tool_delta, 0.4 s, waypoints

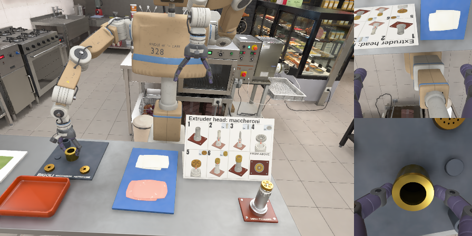R -479 720 797, 0 100 0, -95 0 30, 51, tips 0 -34 146, 0 33 146. L 87 330 841, 0 100 0, -100 0 3, 126, tips 0 75 146, 0 -74 147. Base. Camera 766, 3 53 85, 100 -6 0

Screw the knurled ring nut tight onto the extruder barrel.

R501504466500500500484t500522494i500470491 L500500500 B500500500
